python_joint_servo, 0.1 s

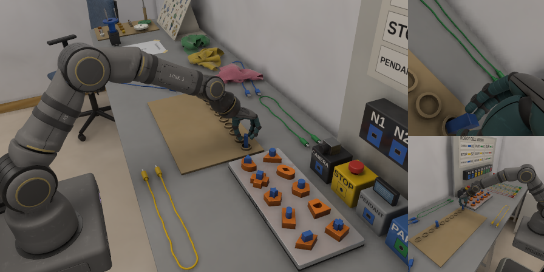R joints -21 37 -11 85 -7 22 21, 619 117 52, 0 0 -100, 100 -2 0, 20, tips 13 23 104, 19 56 105, 5 56 106. Torso joints 525. Base. Camera 248 -642 635, 25 79 -56, 93 -35 -7
arm.servo_j([-0.371, 0.647, -0.192, 1.491, -0.127, 0.387, 0.373])
arm.gripper.move(0.020)
arm.move_thumb(0.013, 0.023, 0.104)
arm.move_index(0.019, 0.056, 0.105)
arm.move_middle(0.005, 0.056, 0.106)
torso.move(0.525)
base.move(0.000, 0.000, 0.000)

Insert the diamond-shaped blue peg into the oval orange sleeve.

arm.gripper.move(0.015)
arm.move_thumb(0.013, 0.027, 0.104)
arm.move_index(0.020, 0.052, 0.105)
arm.move_middle(0.005, 0.050, 0.105)
